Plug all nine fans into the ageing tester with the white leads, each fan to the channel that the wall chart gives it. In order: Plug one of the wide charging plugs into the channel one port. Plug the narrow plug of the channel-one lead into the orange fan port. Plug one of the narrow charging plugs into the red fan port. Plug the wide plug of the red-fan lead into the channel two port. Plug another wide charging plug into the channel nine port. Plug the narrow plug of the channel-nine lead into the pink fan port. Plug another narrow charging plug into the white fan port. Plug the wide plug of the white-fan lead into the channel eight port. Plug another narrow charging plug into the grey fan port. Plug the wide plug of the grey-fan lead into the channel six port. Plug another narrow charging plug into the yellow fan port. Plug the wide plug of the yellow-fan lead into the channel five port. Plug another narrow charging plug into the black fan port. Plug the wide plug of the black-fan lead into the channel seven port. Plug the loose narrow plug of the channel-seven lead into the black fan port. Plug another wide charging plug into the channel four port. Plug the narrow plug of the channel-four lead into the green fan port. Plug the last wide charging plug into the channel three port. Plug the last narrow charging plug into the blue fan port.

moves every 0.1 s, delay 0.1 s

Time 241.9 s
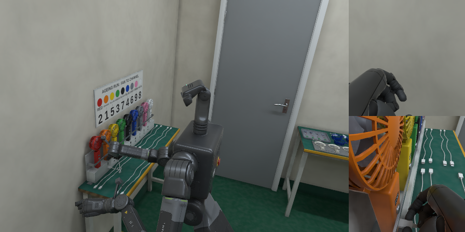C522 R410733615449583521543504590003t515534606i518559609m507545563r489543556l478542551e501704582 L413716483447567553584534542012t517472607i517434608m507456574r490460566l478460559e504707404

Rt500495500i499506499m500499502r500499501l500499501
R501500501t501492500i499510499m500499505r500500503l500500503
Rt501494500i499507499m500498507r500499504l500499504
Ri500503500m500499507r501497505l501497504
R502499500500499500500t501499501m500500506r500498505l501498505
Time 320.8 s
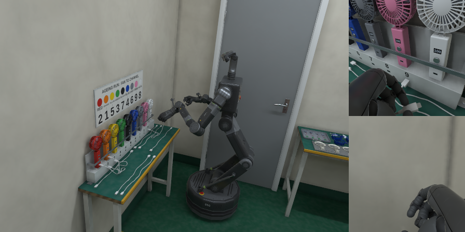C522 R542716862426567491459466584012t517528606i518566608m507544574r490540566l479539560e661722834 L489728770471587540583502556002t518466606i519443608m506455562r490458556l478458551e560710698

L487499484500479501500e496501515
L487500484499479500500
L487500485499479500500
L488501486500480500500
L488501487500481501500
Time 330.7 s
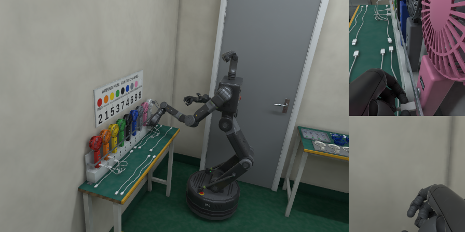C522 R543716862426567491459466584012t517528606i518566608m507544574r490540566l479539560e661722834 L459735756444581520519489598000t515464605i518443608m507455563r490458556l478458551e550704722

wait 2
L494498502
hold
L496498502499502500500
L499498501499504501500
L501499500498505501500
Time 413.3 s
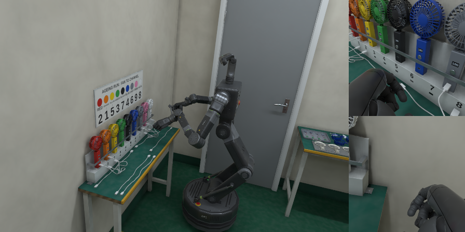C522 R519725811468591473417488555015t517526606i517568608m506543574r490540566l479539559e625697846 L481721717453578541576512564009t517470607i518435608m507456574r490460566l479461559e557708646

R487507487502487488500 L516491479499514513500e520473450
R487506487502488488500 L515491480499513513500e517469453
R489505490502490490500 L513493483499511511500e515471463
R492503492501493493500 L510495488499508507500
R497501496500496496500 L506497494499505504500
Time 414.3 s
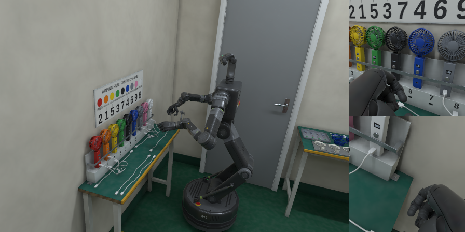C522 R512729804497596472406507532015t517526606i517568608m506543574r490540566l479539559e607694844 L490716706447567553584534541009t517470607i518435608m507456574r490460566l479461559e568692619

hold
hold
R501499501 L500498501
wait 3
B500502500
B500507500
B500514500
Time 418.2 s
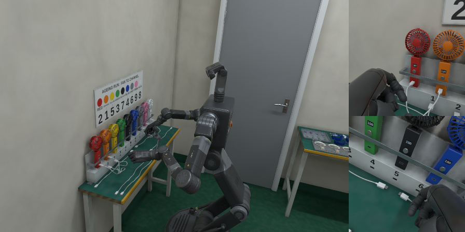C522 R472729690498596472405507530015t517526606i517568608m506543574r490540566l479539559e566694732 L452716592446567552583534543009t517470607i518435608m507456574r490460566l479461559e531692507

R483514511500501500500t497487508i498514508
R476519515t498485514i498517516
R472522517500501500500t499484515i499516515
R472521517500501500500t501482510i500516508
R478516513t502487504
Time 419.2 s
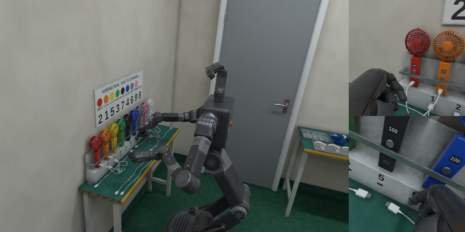C522 R456742700497596472406507532064t515493624i515601625m506543574r490540566l479539559e557695726 L452716593446567552583534543009t517470607i518435608m507456574r490460566l479461559e531692507

hold
R499505497
R498510493
R497516488
R496518487
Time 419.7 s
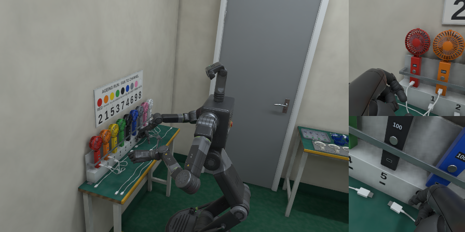C522 R455744698497596472406507532065t515492624i515601625m506543574r490540566l479539559e556696725 L452716593446567552583534543009t517470607i518435608m507456574r490460566l479461559e531692507

R498518491
R501515496
R511509496
R521504494
R527504492
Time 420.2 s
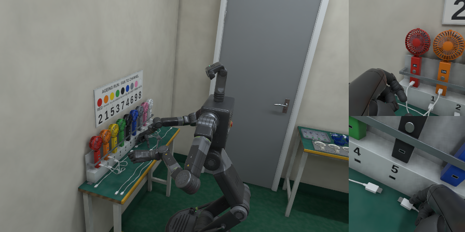C522 R456751694496596472406506532067t515492624i515605624m506543574r490540566l479539559e556699722 L452716592446567552583534543009t517470607i518435608m507456574r490460566l479461559e531692507

R528502492i500494502e520502509
R523495497i500493502
R517487503i500491503
R508483507
R503484508i499500500
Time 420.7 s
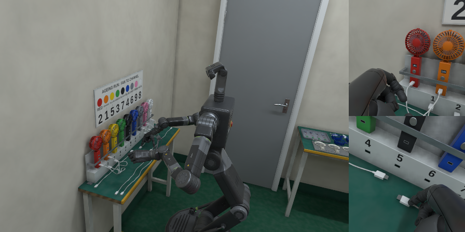C522 R467748692497596472406506533064t515493624i515599626m506543574r490540566l479539559e565700726 L452716592446567552583534543009t517470607i518435608m507456574r490460566l479461559e531692507

R501490505i500502499
Ri500503499
hold
hold
R496500503t500505500i500499499
R491501506501500502500t500511500i500493499
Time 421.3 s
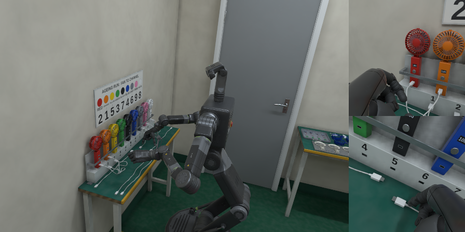C522 R467745694497596472406507532063t515492624i515598626m506543574r490540566l479539559e566698728 L452716592446567552583534543009t517470607i518435608m507456574r490460566l479461559e531692507

R483503511501500503500t500511498i500493499
R479504515501500504500t500510493i500495498
R480503514501500504500t500510486i500494490
R487502510501500503500t501510485i501489483
R494501505501500502500t501510489i501490484
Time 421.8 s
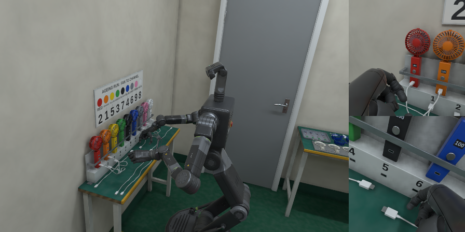C522 R459746699493596473405502532041t515509618i515587623m506543574r490540566l479539559e562698727 L452716592446567552583534543009t517470607i518435608m507456574r490460566l479461559e531692507

Rt501512494i501491491
Ri501490498
Rt501504499i501490500
Ri501495500
Ri500497500
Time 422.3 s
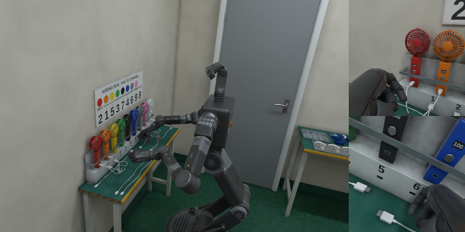C522 R458747700491596474405500532017t517524606i517569608m506543574r490540566l479539559e561698726 L452716592446567552583534543009t517470607i518435608m507456574r490460566l479461559e531692507

hold
Rt500503500
Rt500504500i500499500
R502497499t501503502i500501502
R506492497499500498500t501491513i498511513
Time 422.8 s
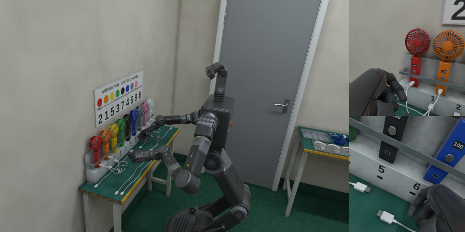C522 R458747700491596474405500532013t517526606i517566608m506543574r490540566l479539559e561698726 L452716592446567552583534543009t517470607i518435608m507456574r490460566l479461559e531692507

R510488495499500496500t500475518i497527517
R512487494498500495500t500470514i498528512
R511489495498500496500t499477505i500518504
Rt498489500i501509500
R502497500500500499500t498495500
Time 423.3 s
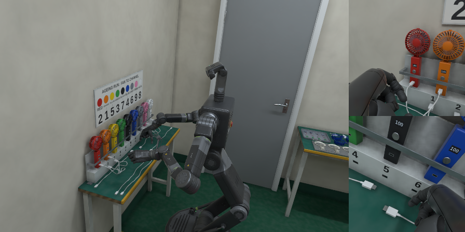C522 R463742698497596472406506532060t517495625i515598626m506543574r490540566l479539559e562696728 L452716592446567552583534543009t517470607i518435608m507456574r490460566l479461559e531692507

Rt498498500
hold
R500500499
R499505496
R497511492
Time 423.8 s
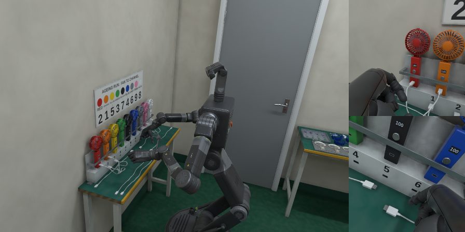C522 R463742697497596472406507532065t515493624i515601625m506543574r490540566l479539559e562696728 L452716592446567552583534543009t517470607i518435608m507456574r490460566l479461559e531692507

R496517488
R496519488
R500518491
R504513495
R510502499
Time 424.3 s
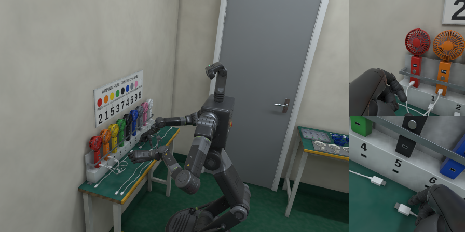C522 R461750692498596472406507532065t515492624i515601625m506543574r490540566l479539559e561700724 L452716592446567552584534543009t517470607i518435608m507456574r490460566l479461559e531692507

R513490503
R510483507
R505483508e503491511
R501488506
hold
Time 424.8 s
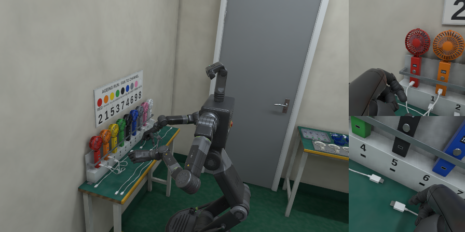C522 R465745694497596472406506532065t515492624i515601625m506543574r490540566l479539559e564699727 L452716592446567552583534543009t517470607i518435608m507456574r490460566l479461559e531692507

hold
R497500503500500501500t500501500i500499500
R493501506501500502500t500507500i500493500
R487503511501500503500t500511499i500489499
R483504513501500504500t500511497i500489495
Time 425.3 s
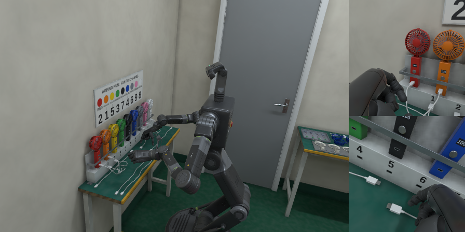C522 R463745696496596473406505532057t515497625i515596626m506543574r490540566l479539559e564698728 L452716592446567552583534543009t517470607i518435608m507456574r490460566l479461559e531692507

R485504512501500504500t500510491i500488487
R490503509501500503500t501512484i501488484
R495501505t501509486i501490488
Rt500510491i501490495
Rt501511497i501491499
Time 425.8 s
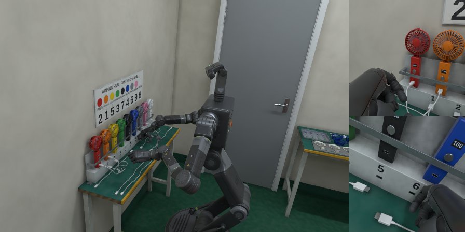C522 R458747701491596474405500532029t516515609i516576608m506543574r490540566l479539559e561698727 L452716593446567552583534543009t517470607i518435608m507456574r490460566l479461559e531692507

Ri501495500
Rt501506499i501495500
Rt499498499i500498499
Rt499502498i501492497m500500498r500501498l500500499
Rt500501500i500499500m500500501r500501500l500500501
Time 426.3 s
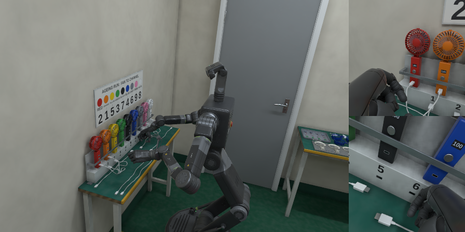C522 R458747701491596474405500532016t517524606i517567607m506543574r490540566l479539559e561698727 L452716592446567552583534543009t517470607i518435608m507456574r490460566l479461559e531692507

Rt501503500m500500501l500500501
R499501499t501503499i500498499m500500501r499500500l501500500
R497504496500498500500t501501500i500501500r500499500l500499500
R494509492500496500500t500500501
R490514489500495500500
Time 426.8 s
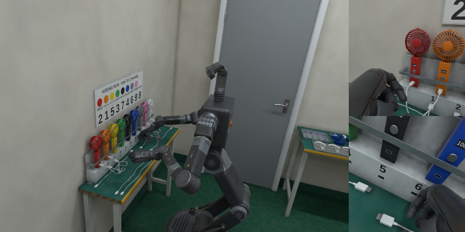C522 R457748700492596474405500531011t518528606i518564607m506543574r490540566l479539560e561698726 L452716593446567552583534543009t517470607i518435608m507456574r490460566l479461559e531692507

R490516488500495501500
R493513491r500501500l500501500
R497510496500498500500
R499508498
R500508499
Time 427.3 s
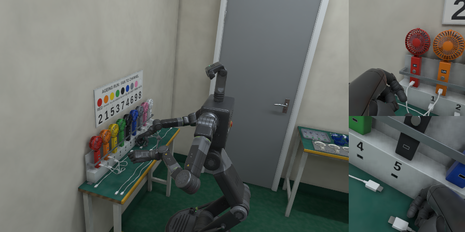C522 R453755695493596473403500525012t517528607i518566607m506543574r490540566l478539560e556699722 L452716592446567552583534543009t517470607i518435608m507456574r490460566l479461559e531692507

R501508498
R500506499
R500503499
hold
hold
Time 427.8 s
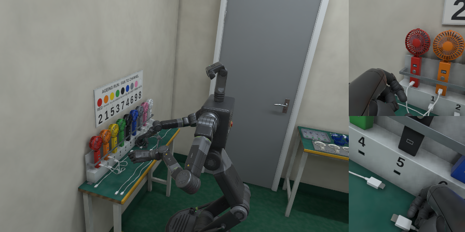C522 R453757695493596473403500525012t517528606i518566607m506543574r490541566l478539560e556700720 L452716592446567552583534543009t517470607i518435608m507456574r490460566l479461559e531692507

Rt500502500i500498500
Rt500505500i500495500
hold
Ri500495500
Ri500496501
Rt500501501i500498501
Rt500500499i500499499
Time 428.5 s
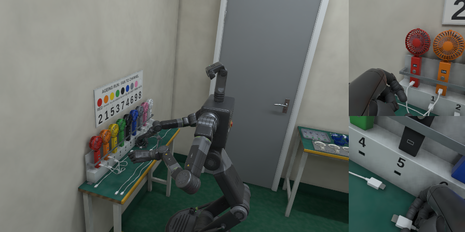C522 R453757694493596473403500525005t517532606i518560608m506543574r490541566l478539560e556700720 L452716592446567552583534543009t517470607i518435608m507456574r490460566l479461559e531692507

Rt501503498i501497497m500500497r500500497l501500498
Rt501505497i501494496
R501497501i501495498m500500497r500500497l501500497
R502491501t500505498i501493498m500500497r500500497
R502485501500501500500t500504499i501494498m500500497l501500498
R504484500500502501500t499501500i500496499m500500497r500500497l500500498
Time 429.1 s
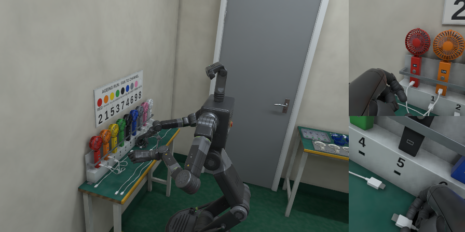C522 R453756695493596473403500525004t518533605i518560607m507543570r491540562l479539557e556700721 L452716592446567552583534543009t517470607i518435608m507456574r490460566l479461559e531692507

R506486499500507502500m500500497l500500498
R509490499499512502500r499501498l500500498
R510491498498517503500i501497498m500501498l500501498
R512492499498519504500l500501499e516513494
R511493499498520505500t500502499i501496498r500501499
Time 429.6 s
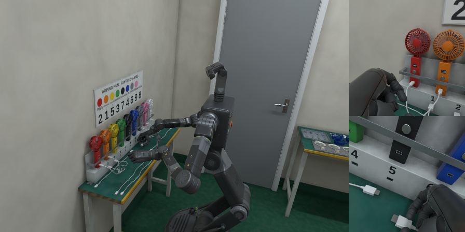C522 R456750694486595474408498539004t518533606i518560608m507544566r490541559l479540554e561703721 L452716592446567552584534543009t517470607i518435608m507456574r490460566l479461559e531692507

R508495501498520505500m500500499l500501499
R505497500498520505500t500503498i500495497r500501498
R503498500499520504500t501504498i501494497m500501498l500501498
R503499500499520504500t500505498i501493497r500501498
R502499501498520504500
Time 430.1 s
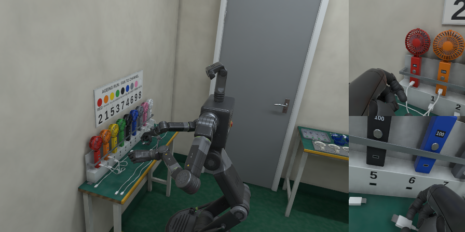C522 R459748694470593478428492569004t518533606i518560608m507545564r490542557l478541552e567710713 L452716592446567552583534543009t517470607i518435608m507456574r490460566l479461559e531692507

R502500501498520504500
R502500501498520505500t500504498i501494497e498509479
R502500501499520505500t500505497i501493496
R502500502499520504500t500504498i501494497
R501500502498520504500e493505480
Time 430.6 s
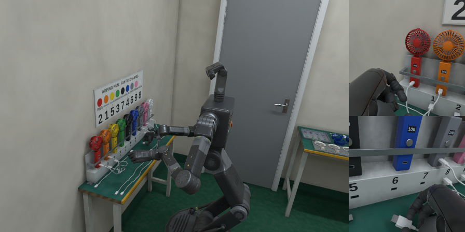C522 R460747695456589488456490590005t517533606i518560608m507545563r490543556l478542551e567716702 L452716592446567552583534543009t517470607i518435608m507456574r490460566l479461559e531692507

R501500501498520504500t500502499i501495498m500500499e489501489
R500500501499519504500t500501499i500497498m500499500
R499500502499520504500m500499501r500500501l501500501
R499500502498520504500i501497498m500499502r500499502l501499502
R499500502498520505500m500500502e486498480
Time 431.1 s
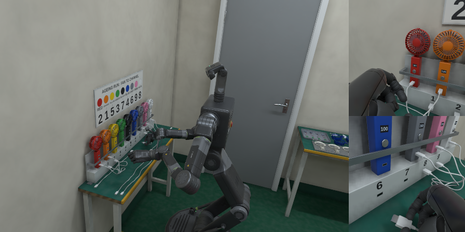C522 R459748696448586502490491599004t517533606i518560608m507545563r490543556l478542551e562717694 L452716592446567552583534543009t517470607i518435608m507456574r490460566l479461559e531692507

R498501503498520505500
R495502504498520504500
R487505507498518504500
R478507510499515503500e467484488
R477508510499512502500e466480497
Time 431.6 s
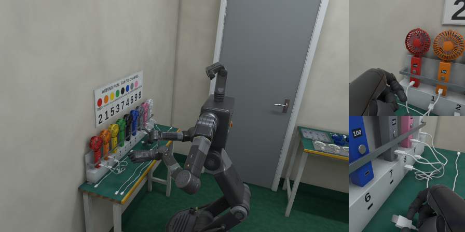C522 R457749698445582518525495597004t518533606i519560608m507545565r490542558l479541553e553715683 L452716592446567552583534543009t517470607i518435608m507456574r490460566l479461559e531692507

R482506508499509502500i500496498e472482502
R490503506t500502499i500495498e484489502
R497500503i500496498m500500499r500501499l500501499
Rt500501499
Rm500500501
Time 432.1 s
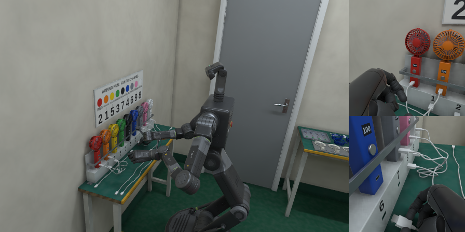C522 R449751702446580524537497593004t518533606i518560608m507545565r490542558l479541553e542708683 L451716592446567552584534543009t517470607i518435608m507456574r490460566l479461559e531692507

Rr500500501l500499501
R499500501i500497499
R496499503500499500500t500500499m500500501r500499502
R493499504l501500501e493494506
R493499505500499500500m500499502l501500501e492493508
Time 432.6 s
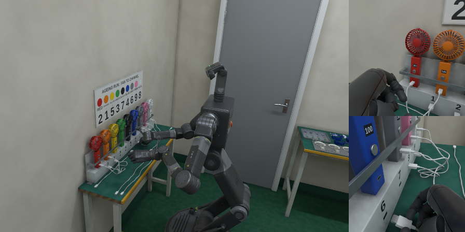C522 R448751702445580524536497593005t518533606i518560608m507544566r490542559l478541553e541708683 L452716592446567552583534543009t517470607i518435608m507456574r490460566l479461559e531692507

R495499504500499500500r500500501e494494506
R498499502499499500500
hold
hold
hold
hold
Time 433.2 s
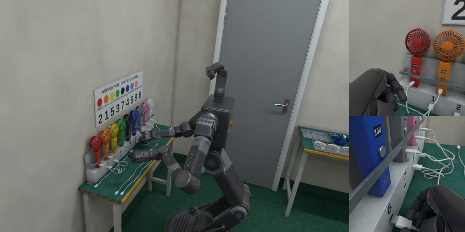C522 R446751703445580523535498594004t518532605i518560608m507543568r490542560l479541554e539706685 L452716592446567552583534543009t517470607i518435608m507456574r490460566l479461559e531692507

R500499501
R499499502
R498499502
R498499501
R499497500
R500495500
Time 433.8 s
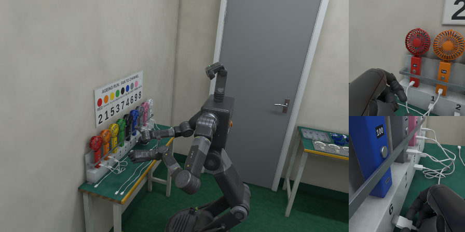C522 R445751703445581523535498594004t517532605i518560608m507543568r490542560l479541554e539705685 L452716592446567552584534543009t517470607i518435608m507456574r490460566l479461559e531692507

R501493501
R501493501
hold
hold
hold
